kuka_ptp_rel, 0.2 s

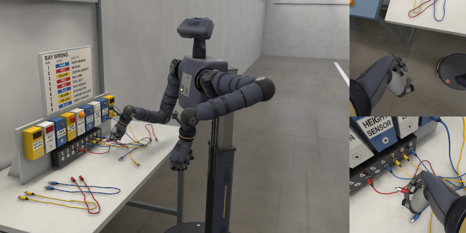R joints 10 16 -27 112 -9 -100 135, 502 -194 80, 54 29 -79, -6 -92 -39, 3, tips 19 33 107, 18 57 108, 7 46 63, -10 44 55, -22 42 50. L joints 58 104 -74 110 97 -65 18, 310 492 209, -50 -21 -84, -84 -12 53, 11, tips 17 -29 107, 18 -65 107, 7 -44 74, -10 -41 66, -21 -39 59. Torso joints 831. Base. Camera 797 1677 803, -33 -90 -29, -94 34 2

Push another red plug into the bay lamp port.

R: PTP_REL {A1 -1.21, A2 0.15, A3 7.35, A4 2.62, A5 4.64, A6 -1.62, A7 4.28}
R: GRIP(0.0)
R: SET_thumb({thumb_x 0.1, thumb_y 0.9, thumb_z -0.4})
R: SET_index({index_x 0.0, index_y -1.2, index_z 0.0})
L: PTP_REL {A1 0.01, A2 0.00, A3 0.03, A4 -0.02, A5 0.03, A6 -0.05, A7 -0.02}
L: GRIP(10.5)
